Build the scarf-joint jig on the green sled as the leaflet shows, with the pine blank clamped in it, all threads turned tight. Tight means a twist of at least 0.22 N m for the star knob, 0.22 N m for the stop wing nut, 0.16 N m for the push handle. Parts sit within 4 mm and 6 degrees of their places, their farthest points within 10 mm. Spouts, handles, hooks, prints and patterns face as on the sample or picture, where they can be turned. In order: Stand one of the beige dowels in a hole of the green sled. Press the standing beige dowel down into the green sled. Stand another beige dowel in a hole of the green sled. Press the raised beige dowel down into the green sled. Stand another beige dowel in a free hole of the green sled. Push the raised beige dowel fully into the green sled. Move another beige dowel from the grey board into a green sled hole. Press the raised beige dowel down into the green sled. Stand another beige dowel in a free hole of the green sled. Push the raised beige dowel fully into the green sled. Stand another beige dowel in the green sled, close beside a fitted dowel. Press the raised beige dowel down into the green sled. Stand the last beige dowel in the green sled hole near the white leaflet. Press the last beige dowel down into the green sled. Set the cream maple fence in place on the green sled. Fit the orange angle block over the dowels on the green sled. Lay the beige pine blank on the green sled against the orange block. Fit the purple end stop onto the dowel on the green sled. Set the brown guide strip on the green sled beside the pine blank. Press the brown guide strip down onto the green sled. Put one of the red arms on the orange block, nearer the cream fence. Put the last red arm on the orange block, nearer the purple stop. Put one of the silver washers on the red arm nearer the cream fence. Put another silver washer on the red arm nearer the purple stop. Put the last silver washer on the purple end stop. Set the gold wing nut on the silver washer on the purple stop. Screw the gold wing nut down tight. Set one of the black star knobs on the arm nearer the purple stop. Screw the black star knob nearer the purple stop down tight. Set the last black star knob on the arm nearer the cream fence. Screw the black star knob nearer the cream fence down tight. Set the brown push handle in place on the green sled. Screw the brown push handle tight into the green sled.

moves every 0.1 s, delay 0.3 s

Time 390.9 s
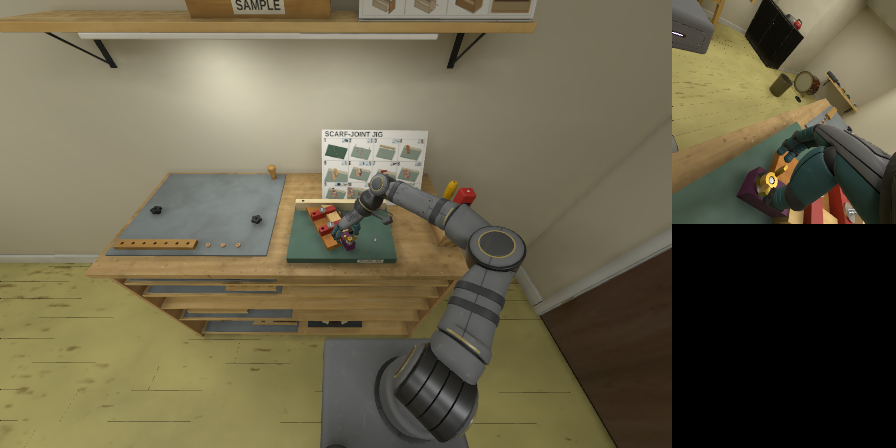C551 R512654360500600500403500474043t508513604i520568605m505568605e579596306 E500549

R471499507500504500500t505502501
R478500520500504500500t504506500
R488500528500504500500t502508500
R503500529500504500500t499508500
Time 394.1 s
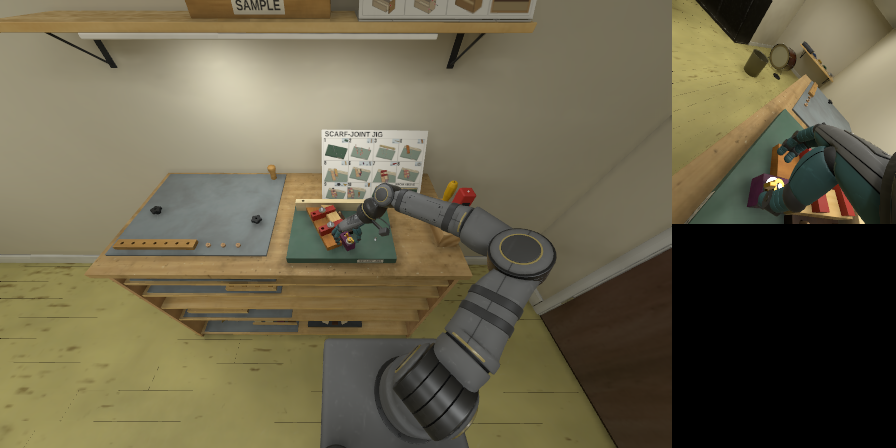C551 R513654359500600500400500504048t512508605i520568605m505568605e583590299 E500549

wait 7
Rt500505500i500495500m500495500
Rt500511500i500489500m500489500
Rt500512500i500488500m500488500
Rt500505499i500498499m500498499
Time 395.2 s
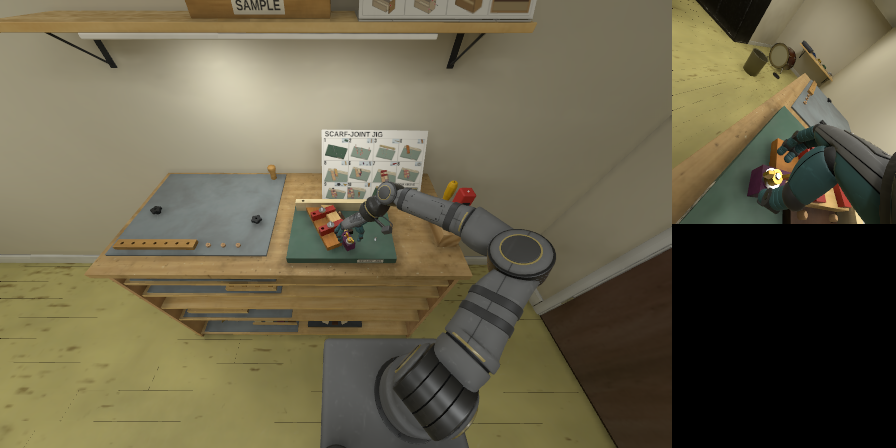C551 R514654360500600500400500504046t513510605i520568605m505568605e583590299 E500549

Rt501519495i499491498m500491497
Rt500502500i500498500m500498500
Rt501511497i499493499m500493498
Rt503523490i498488496m500489495
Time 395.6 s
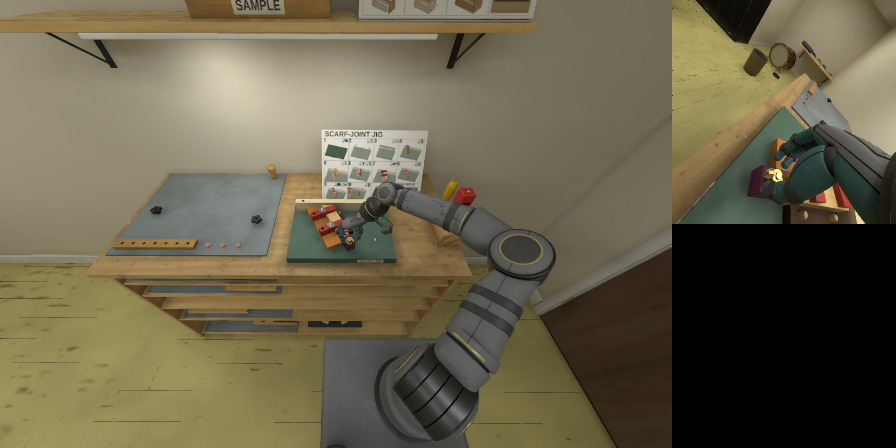C551 R514654360500600500400500504026t513520605i520558605m505558605e583590299 E500549

R500500500500503500500t504531484i498484494m499485493
R499500500500510500500t500493503i501505502m500505503
R498500500500517500500t500482506
R498500500500522500500t500478506i501511503m501511505
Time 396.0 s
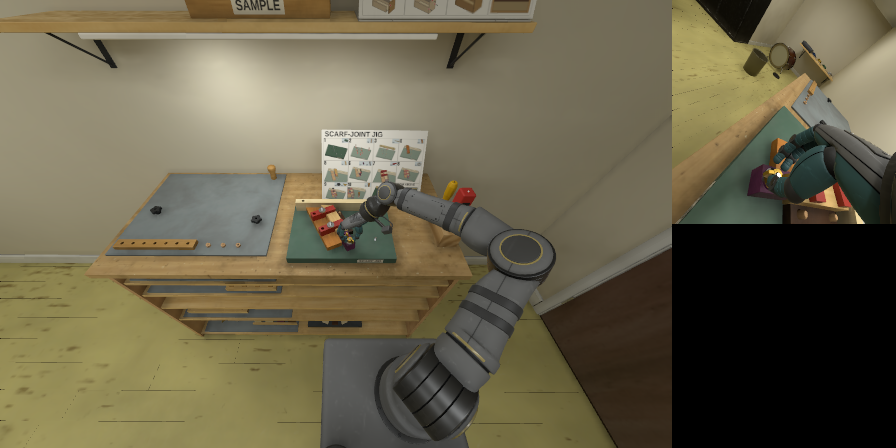C551 R515654360500600500400500504010t513529602i519551604m505551603e583590299 E500549

R499500500500524500500t500484503i501505501m501507503e499480486
R499500500500525501500t500497500i500501500
R499499500500525501500t500503499m500501500
R499500501500525500500t500505499
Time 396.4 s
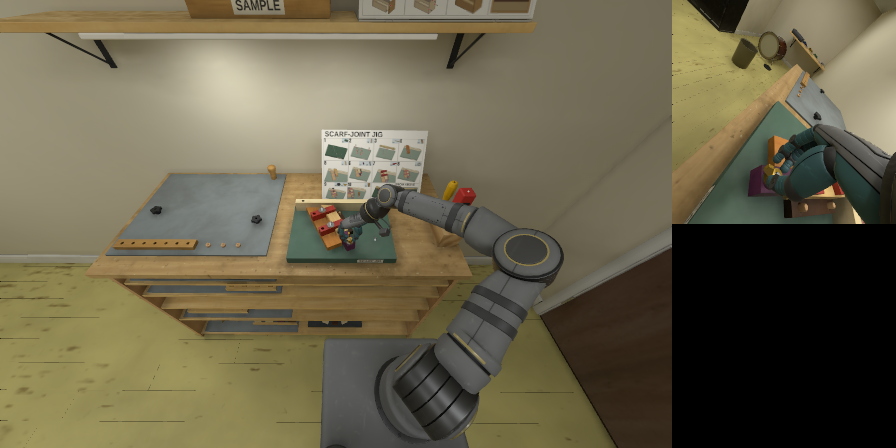C551 R514654361501600500402501518019t513523605i520555605m505553604e583587297 E500549

R500499501500525500500t500504499
R500500501500525500500
R500500501500525500500
R499500501500525500500
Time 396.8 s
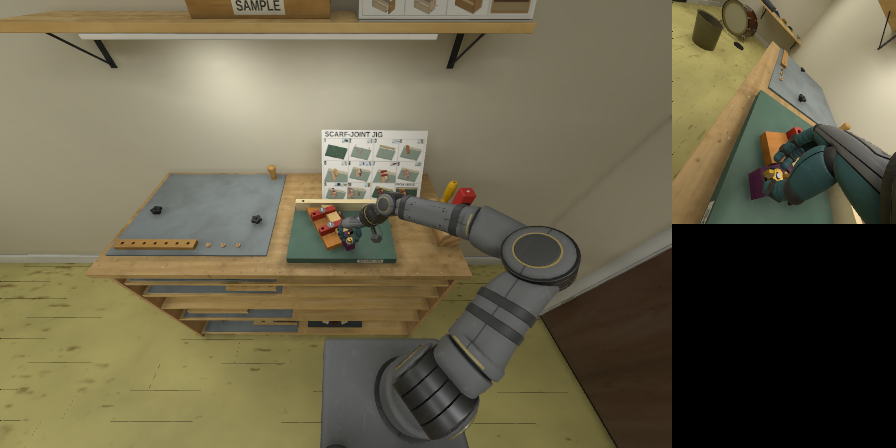C551 R514654360500600500410500544024t513520605i520556605m505556605e581579292 E500549

R499500501500524500500
R499499501500524500500
R499500501500524500500
R500500501501525499500
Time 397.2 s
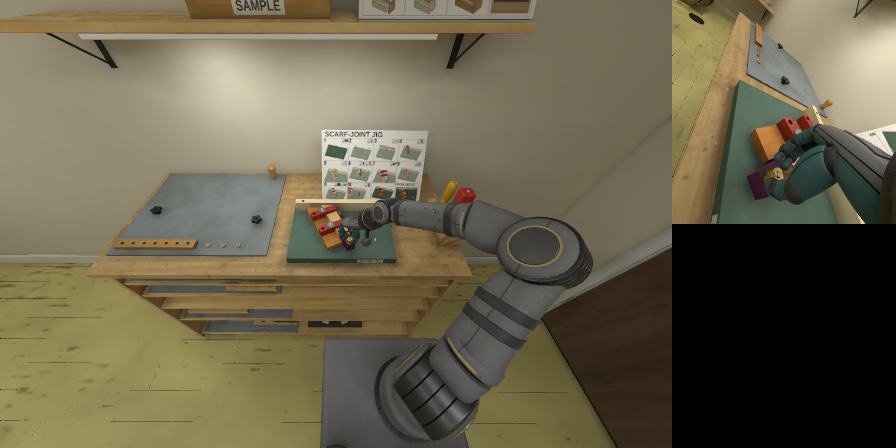C551 R514654361500600499425500567022t512522604i520556605m505556605e573570289 E500549

R500500501501525499500t502502500
R500499501501525499500t503502501m500499500
R500498501500525500500
R500498502500525500500t504502500
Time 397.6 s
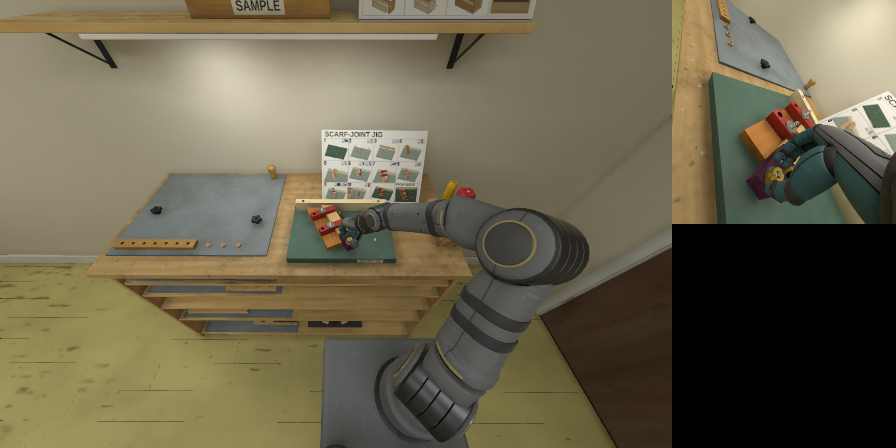C551 R513655361500600499445501584023t511521604i520556605m505557605e560561285 E500549

R500498502500525500500
R500498502501525500500t504503499
R501498502501525500500m500498499
R501498502501525500500t505503499
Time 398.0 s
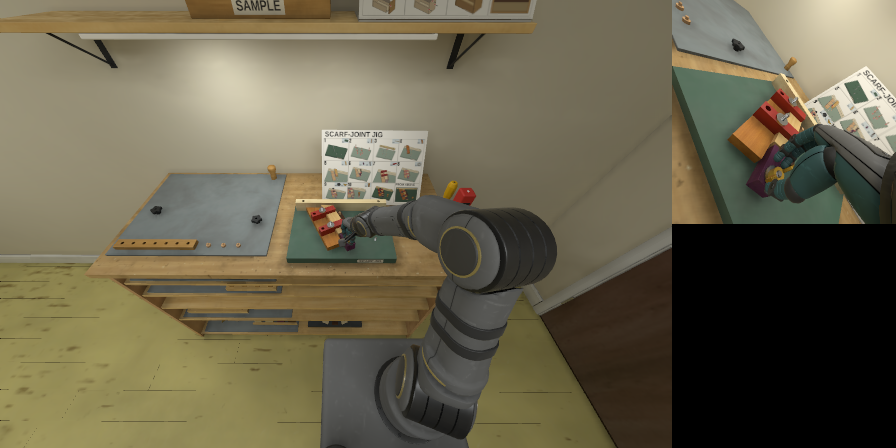C551 R513655361500600499470501595023t511521605i520556605m506557606e544557282 E500549

R501498502500525499500t505504500
R501498502500525499500m499497499
R501498502501523499500t506504500
R501498502501518499500t506505499
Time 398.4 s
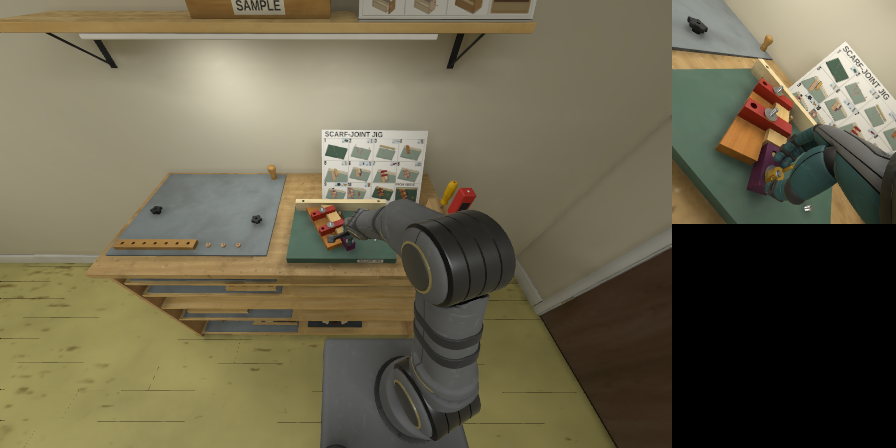C551 R513655361499600499496501600023t511521605i520556605m506557606e532556278 E500549

R501498501501514499500m499496499
R501499501500511500500t507505499
R501499501500509500500t507506499
R501499501500509500500
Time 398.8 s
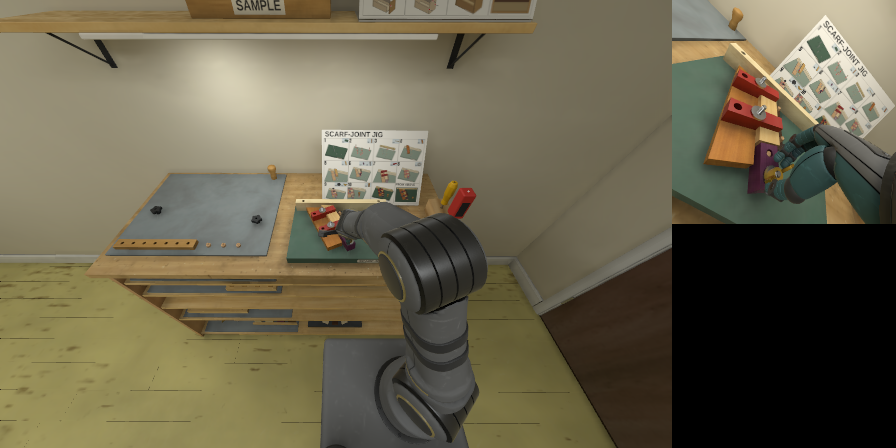C551 R513655362500600500521500598024t511521605i520556605m506558606e527557278 E500549

R501499501500509500500t508507498m499495498
R501499501500509500500
R501499501500509500500
R501498500500509500500t509508498m498495498
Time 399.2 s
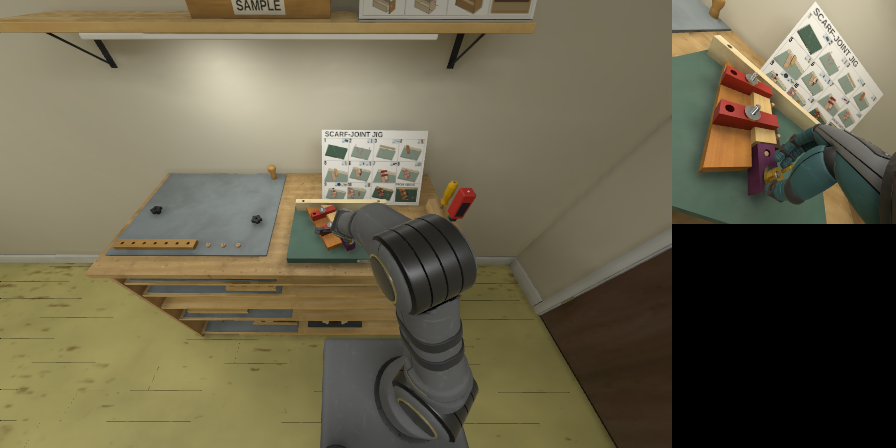C551 R513655362500600500531500595024t511521605i520556605m506557606e525558278 E500549

R501498500500509500500
R501498501499509500500t509509498
R501498501499509500500
R501498501500509500500t509509498m499494498
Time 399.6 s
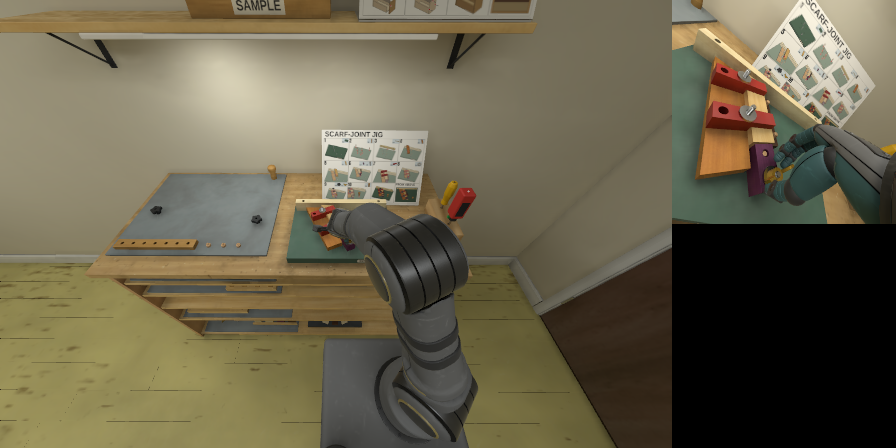C551 R514655362500600500539500592024t511521604i520556605m506557606e523558278 E500549

R501498500500509500500
R502498500500509500500t510510498m499494497
R502498500500509500500
R502499500500509500500m499493497
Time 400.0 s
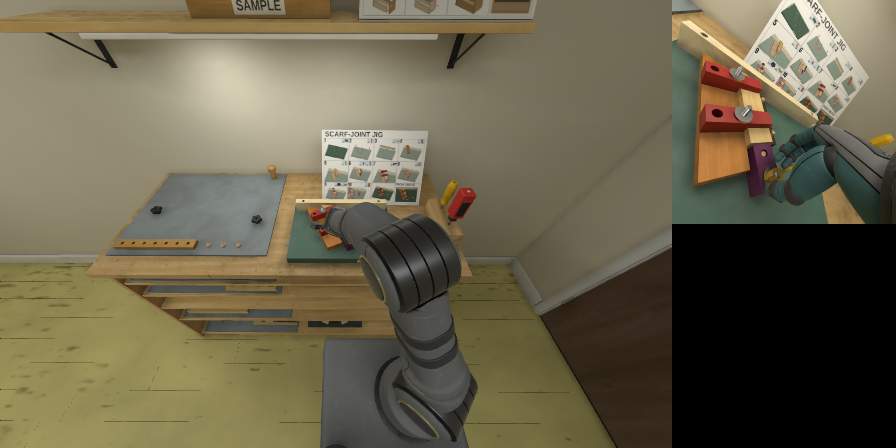C551 R514655362500600500547500588023t511521604i520556605m505557606e522559279 E500549

R502498501500509500500t511510498
R501499500500499500500
Rt511511498
Rm499492497
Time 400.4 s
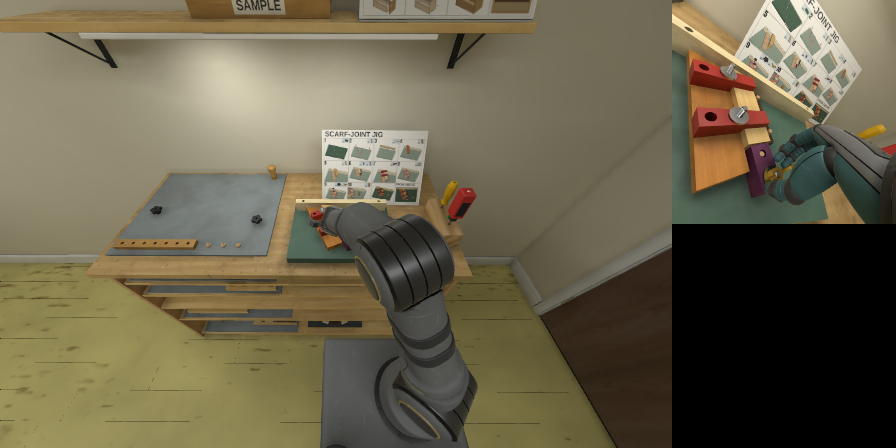C551 R514655362500600500555500584023t511521604i520556605m505558605e521560279 E500549

Rt511511497
hold
R501499501500502500500t510511497
R501499501500506500500m499491497
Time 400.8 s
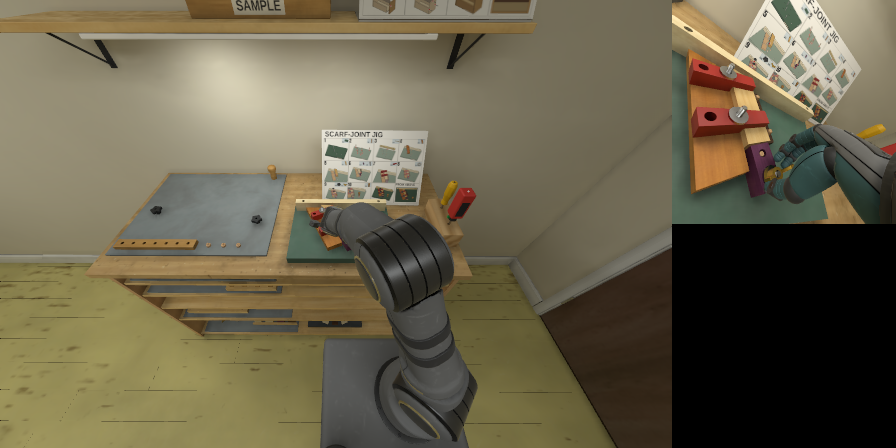C551 R514655362500600500553500585023t513522605i520556605m505557605e521560279 E500549

R501499501500510500500
R501499501500514500500
R501499501500514500500
R501499501500511500500t510512497
Rm498490496
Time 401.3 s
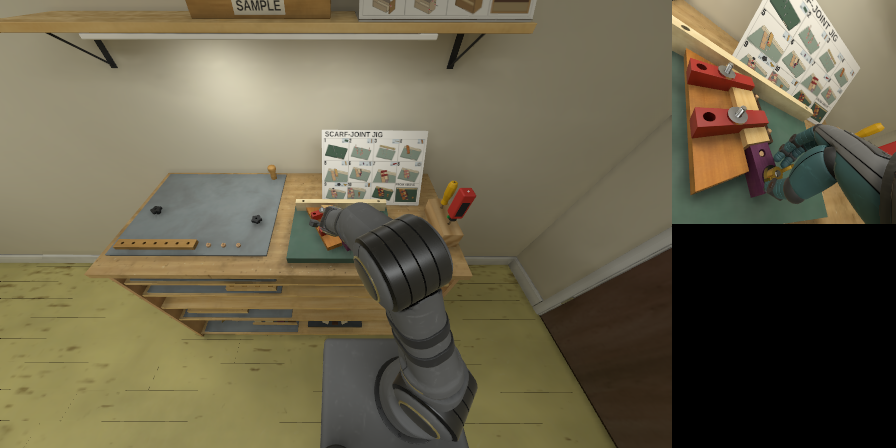C551 R514655362500600500556500583023t513522605i520556605m506557606e520560280 E500549

hold
Rt511512496
Rm498489496
Rt512513496
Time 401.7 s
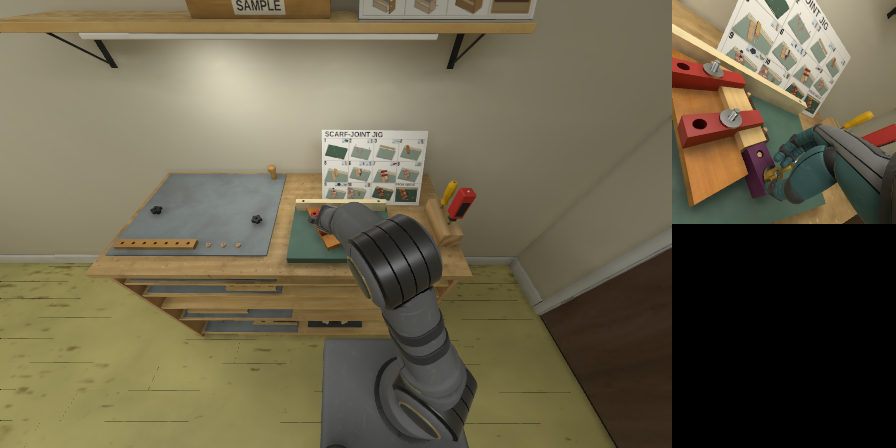C551 R514655362500600500565500576023t512522605i520556605m506558606e519561281 E500549

R501499500499496500500
R501499500499488500500
R501499499500481501500
R500499499500477501500m499489495
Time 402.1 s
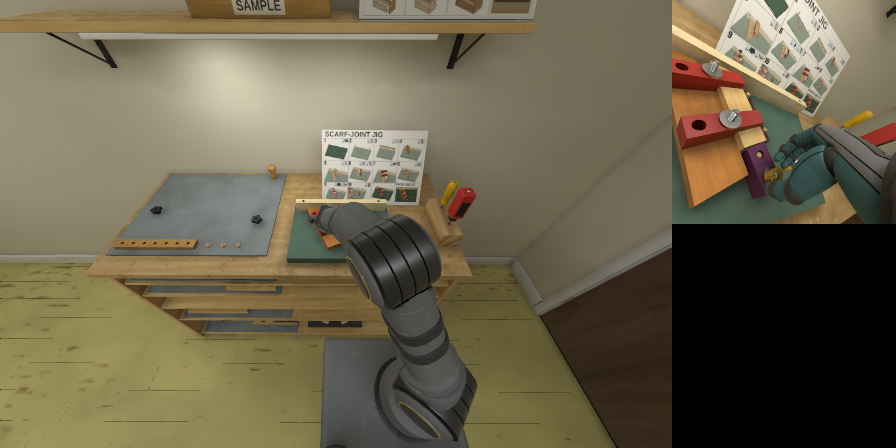C551 R514655362500600500565499576023t512521604i520556605m505557606e519561281 E500549

R500499499500478501500
R500499500500481500500
R500499500500487500500t506512497
Rt505511497
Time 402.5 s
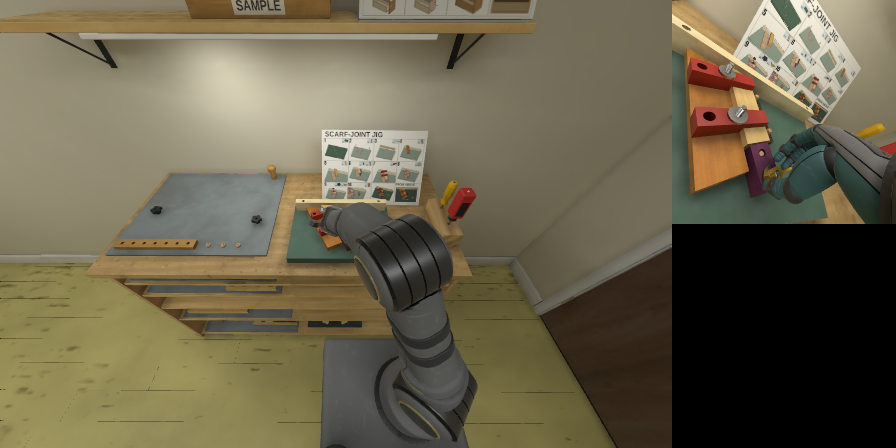C551 R514655362500600500552500586021t515523604i520556605m504556605e521559279 E500549

Rt504510497m501492497
Rt503510497m501493497
Rt502509498m501494498
Rt501509498m501495498
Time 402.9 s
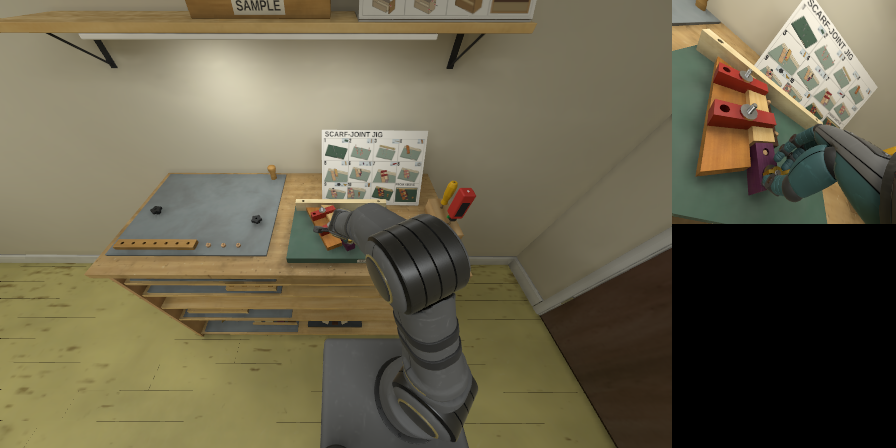C551 R514655362500600500535500594018t518525604i520556605m504554604e524558278 E500549

Rt500504499i500503500m501499499
Rt499497499i500509500m501507500
Rt499488500i500514500m500516500
Rt498484500i500514500m500519501
R501499500t498484500i500509500
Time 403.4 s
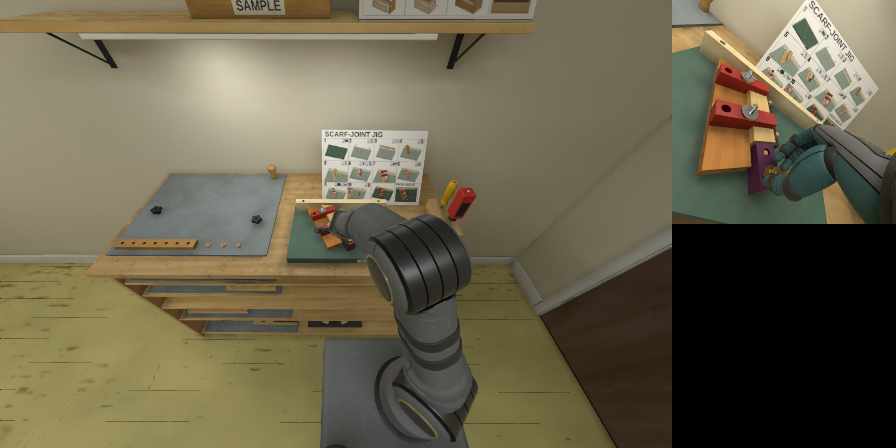C551 R514655362500600500535500594017t517525604i520557605m506553604e524558278 E500549

Rt497490500
Rm499502501
hold
hold
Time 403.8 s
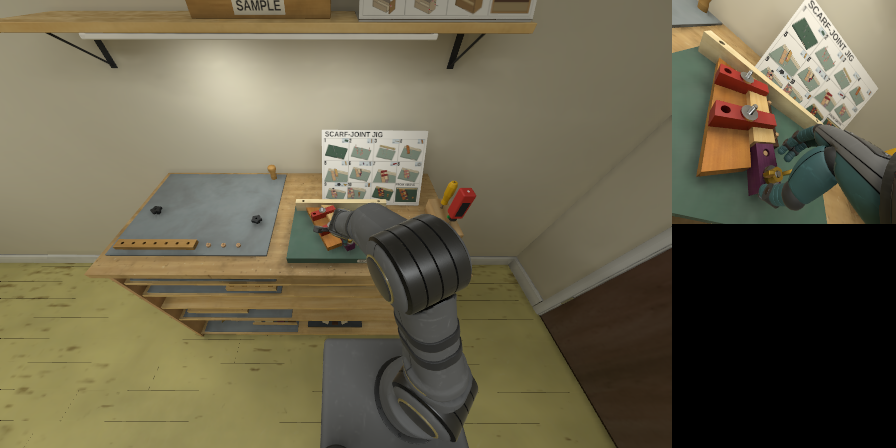C551 R514655362500600500535500594047t515511604i520571605m506570605e524558278 E500549

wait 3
R500497501
R500489500
R496479501
R482471502500498500500
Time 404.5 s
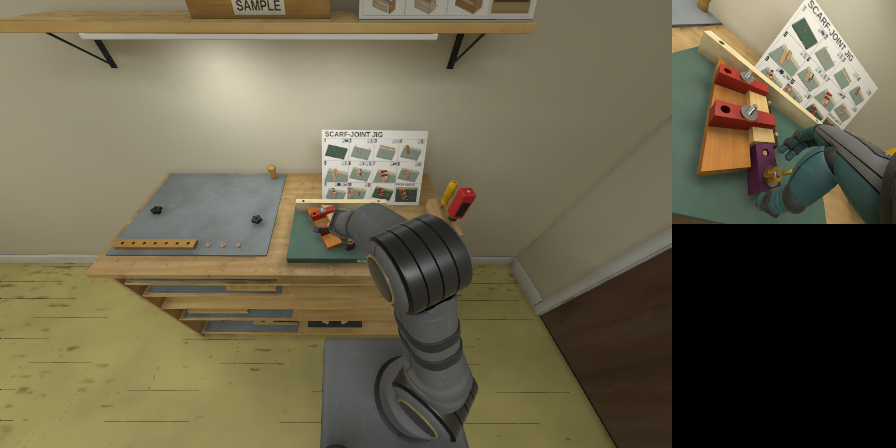C551 R514654362500600500535500594054t513506604i520572605m505573605e524558278 E500549

R465470503500495500500
R448477504500489500500
R438486504500484500500
R432494504500479500500
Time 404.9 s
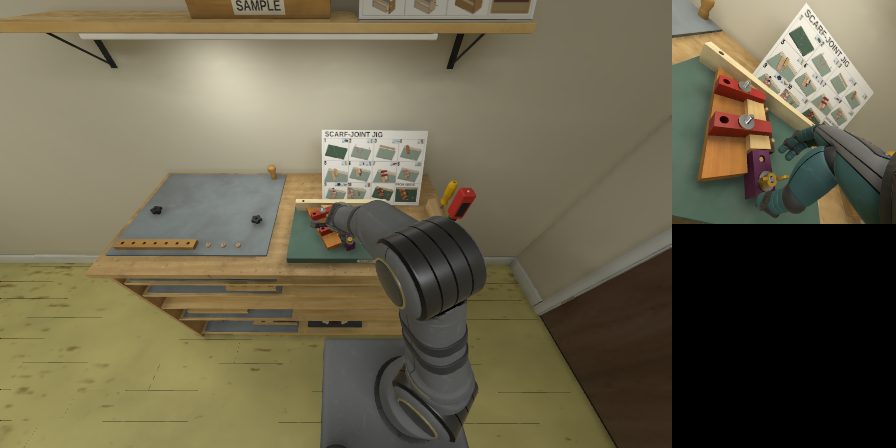C551 R511648362500600500535500594054t513506604i520572605m505572605e526557276 E500549

R430498504500477500500
R430499505500476501500
R430499505500476501500
R430500505500476501500
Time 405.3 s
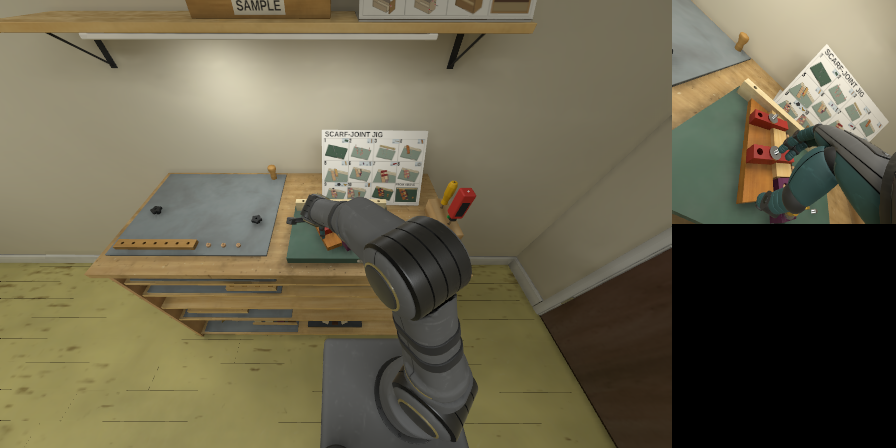C551 R492644364500600500518500598054t513506604i520572605m505572605e523558277 E500549

R430500505500475501500
R430500505500475501500
R430499505500475501500
R430499505500476501500
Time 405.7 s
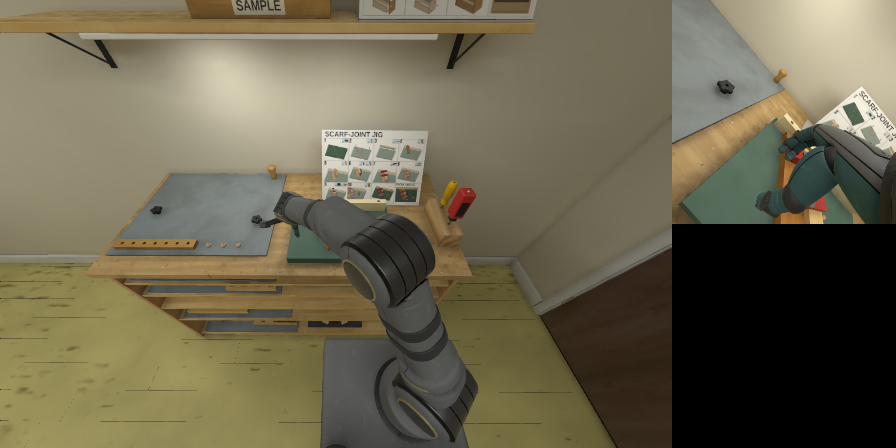C551 R469644365500600500492500600054t513506604i520572605m505572605e517562282 E500549

R432499505500478501500
R437500504500481501500
R445500504500486500500
R458500503
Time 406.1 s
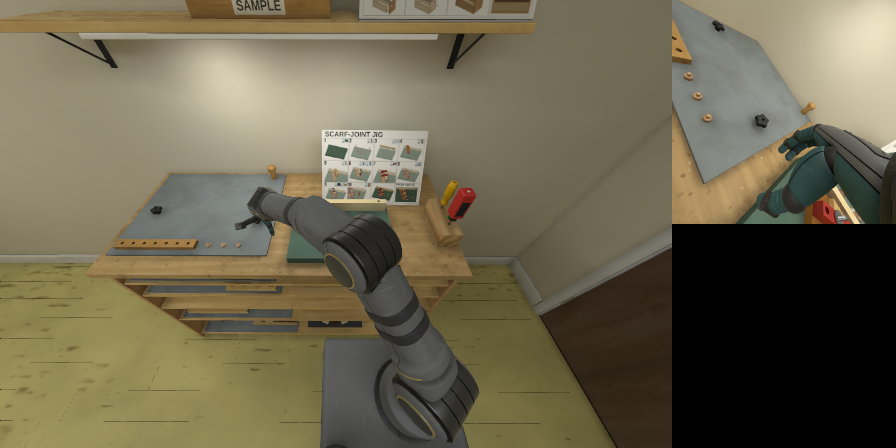C551 R447644367500600500466501594054t513506604i520572605m505572605e512570289 E500549

R472499502500496501500
R485499501
hold
hold
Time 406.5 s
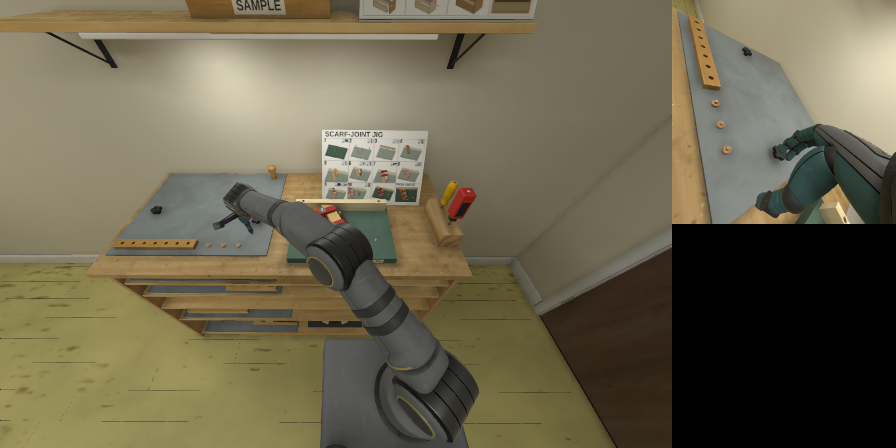C551 R430644368501600499452501588054t513506604i520572605m505572605e504582296 E500549

hold
hold
hold
B501503500
B504509500
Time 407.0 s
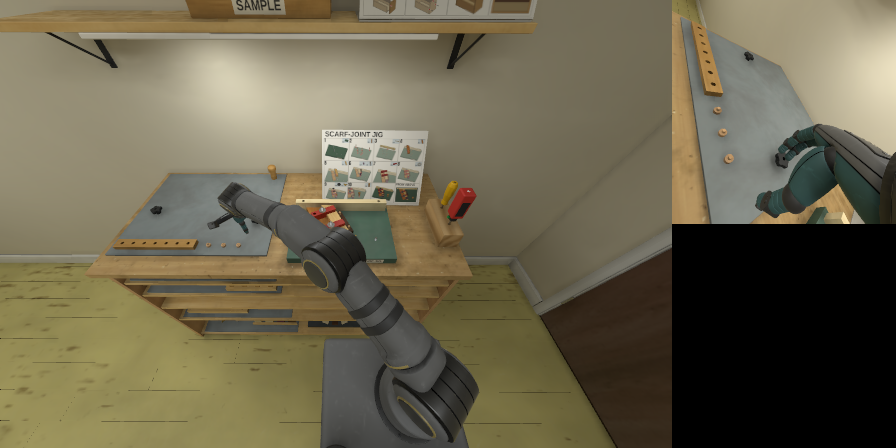C551 R427644368500600499451500587054t513506604i520572605m505572605e502585297 E500549

B507518500
B510527500
B513536500
B517543500
B520550500
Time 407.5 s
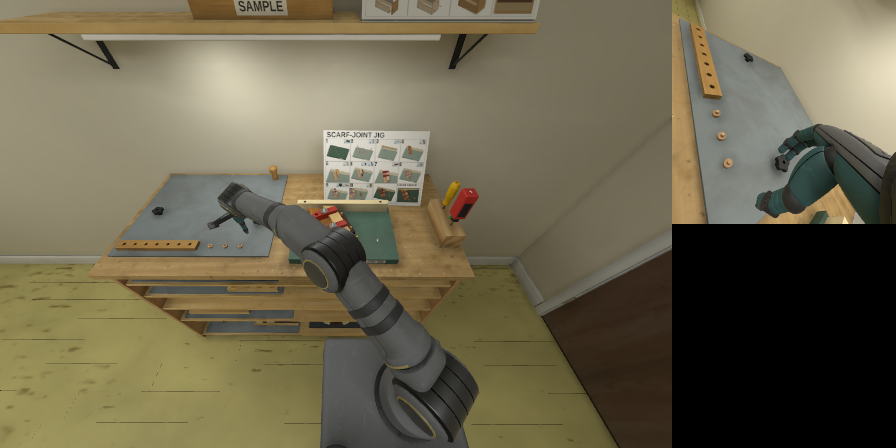C551 R426644368499600500451500587054t513506604i520572605m505572605e501585297 E500549

B522556500
B524562500
B525566500
B526568500
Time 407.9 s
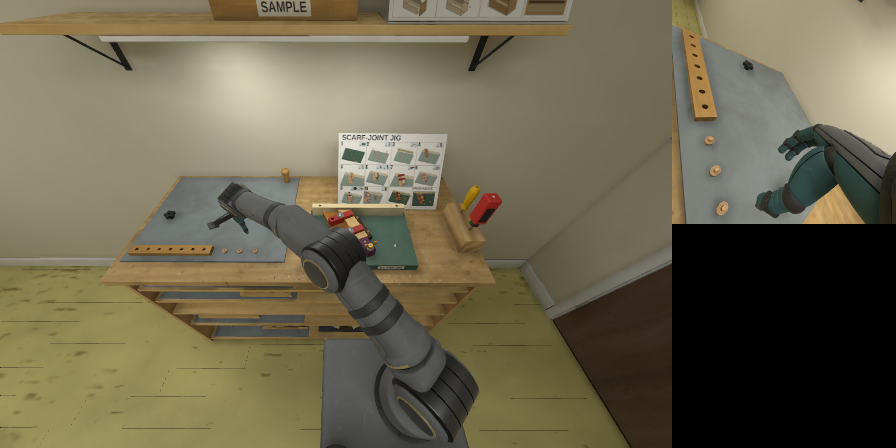C551 R426644368500600499451500587054t513506604i520572605m505572605e501585297 E500549

B527570500
B528570500
B527570500
B526568500
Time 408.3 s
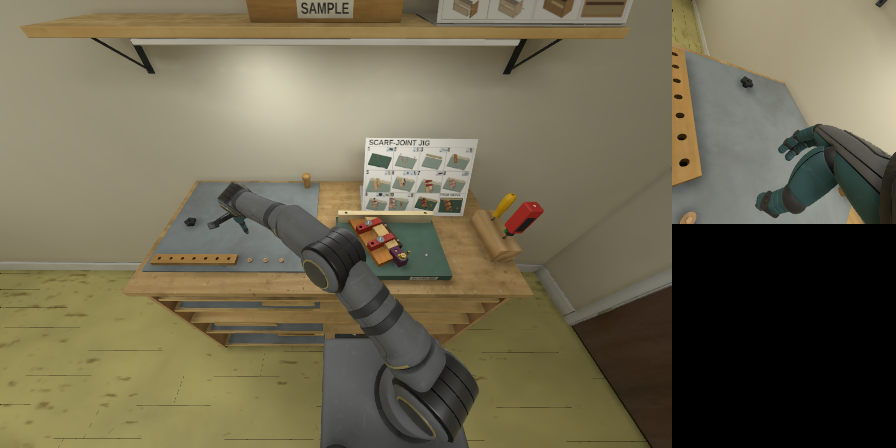C551 R427644368500600499451500587054t513506604i520572605m505572605e502585297 E500549

B525566500
R501499500 B524561501
B522556501
B519550500
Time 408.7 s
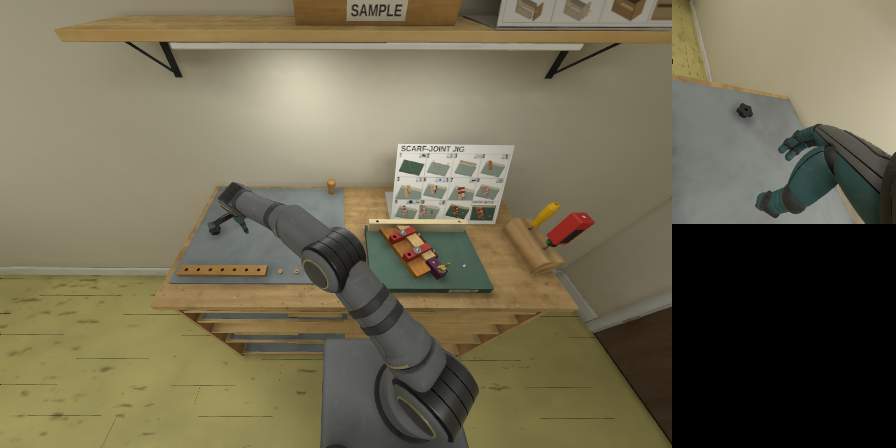C551 R427644368500600499451500587054t513506604i520572605m505572605e502585296 E500549

B517543500
B514535500
B511527500
B507519500
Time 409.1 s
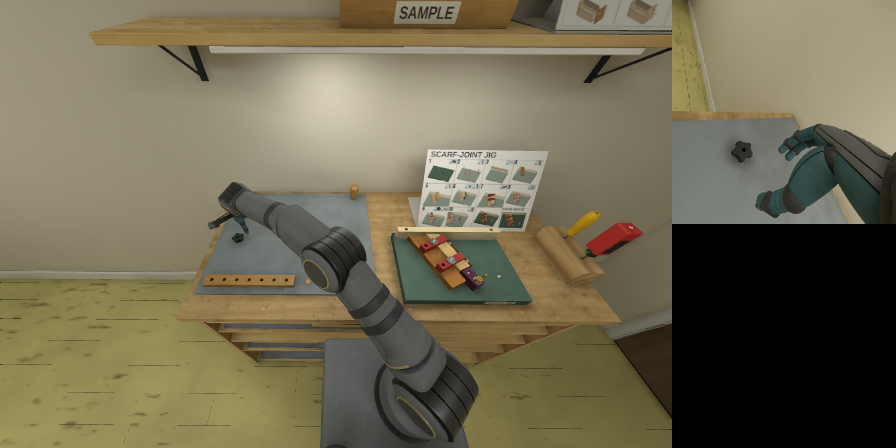C551 R427644368500600499451500587054t513506604i520572605m505572605e502585296 E500549

hold
hold
hold
hold
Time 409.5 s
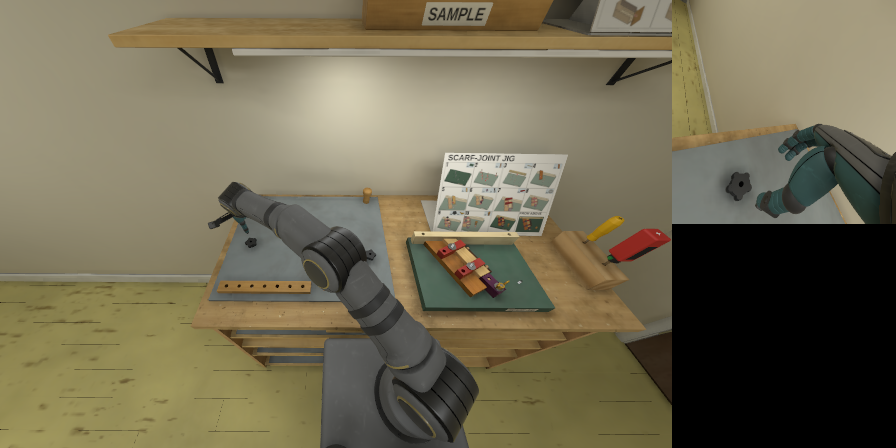C551 R427644368500600499451500587054t513506604i520572605m505572605e503585296 E500549

hold
hold
hold
R501509500
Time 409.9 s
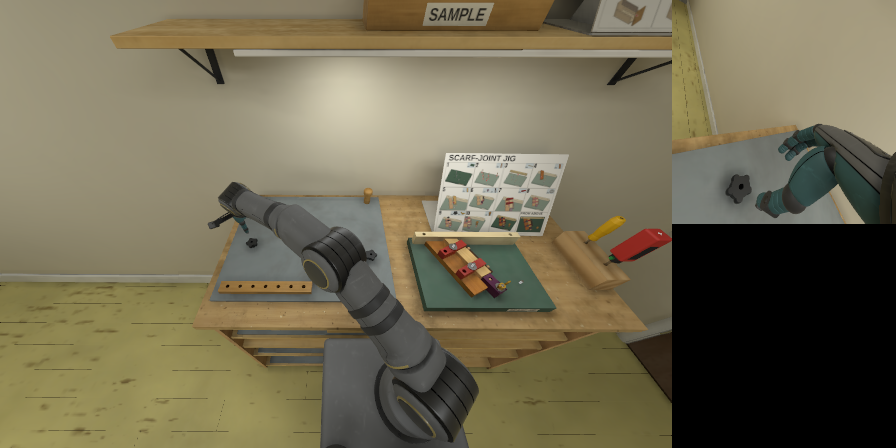C551 R427644368500600499451500587054t513506604i520572605m505572605e502585297 E500549

R501520500
R500536500
R501545501
R501543500
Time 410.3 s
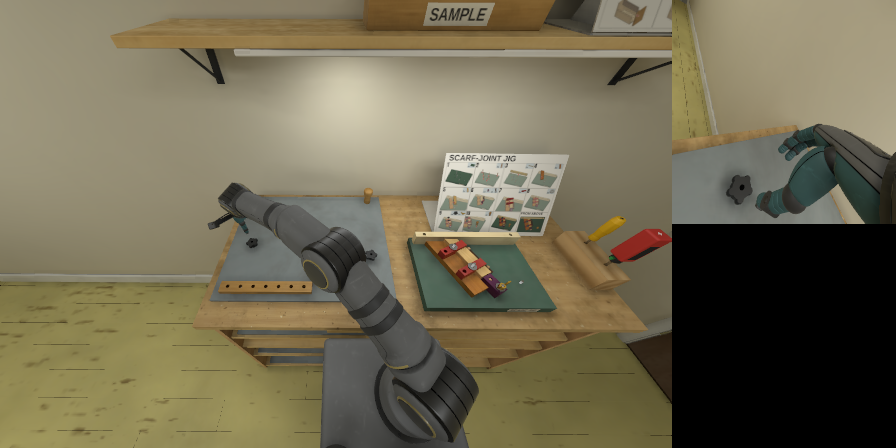C551 R427645368500600499451500587054t513506604i520572605m505572605e502585297 E500549

R501532500
R501518500
R501509500
hold
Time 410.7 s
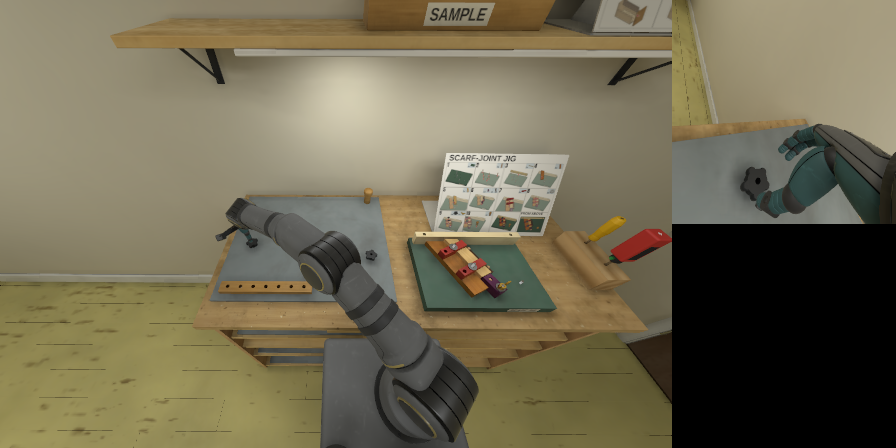C551 R427658368500600499451500587054t513506604i520572605m505572605e500589298 E500549

R501501500
hold
hold
R501507499t500505500i500495500m500495500
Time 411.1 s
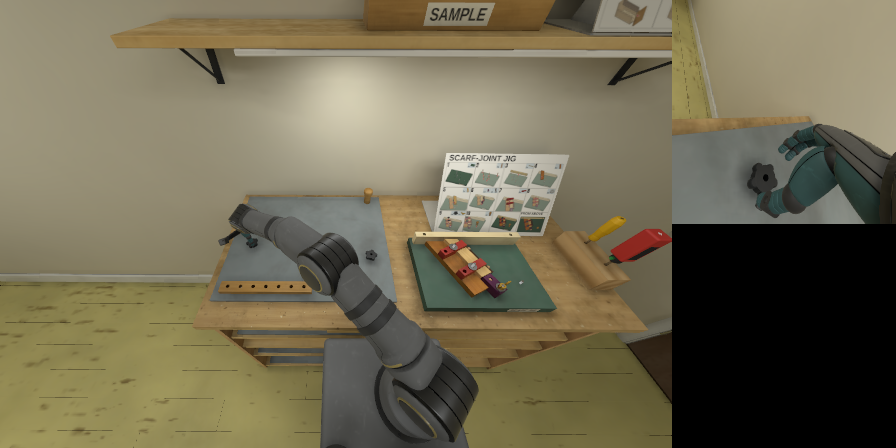C551 R427661368500600499451500587054t513506604i520572605m505572605e499591298 E500549

R500515497501499500500
R500518497
R500516498t500504500i500499500
R501510500t500508500i500498500m500497499
R502506500t500501500i500499500m500499500
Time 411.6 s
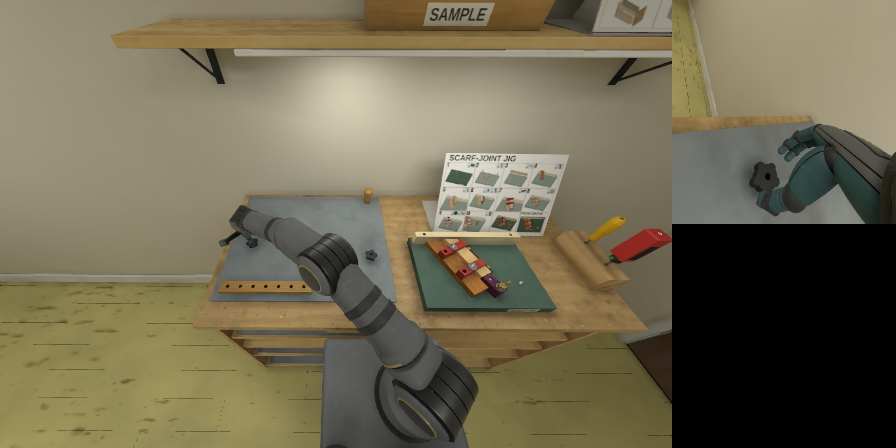C551 R426663368500600500451500587048t513509604i520569605m505569606e499592298 E500549

Rt500499500
hold
hold
Rt500502500i500497500m500497500
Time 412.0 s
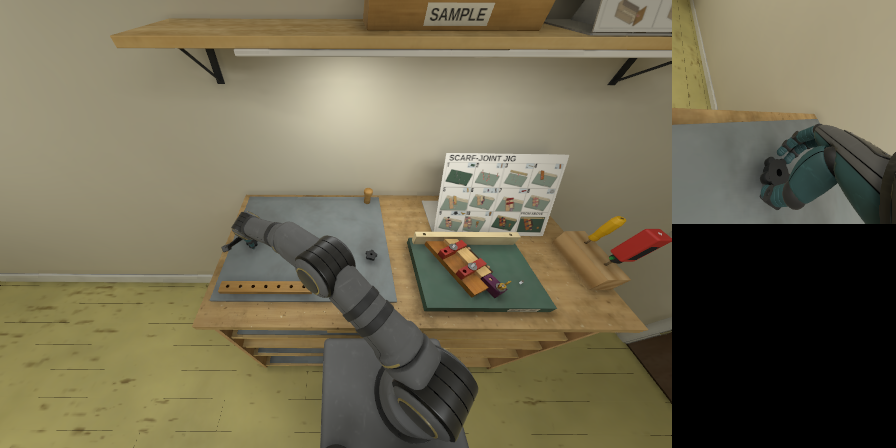C551 R426668367500600500451500587039t513515604i520567605m505566605e498593298 E500549

Rt500505500i500495500m500495500
Ri500495500m500495500
Rt500504500i500495500m500495500
Rt500504500i500494500m501495500
Rt500499500i500494500m501500500
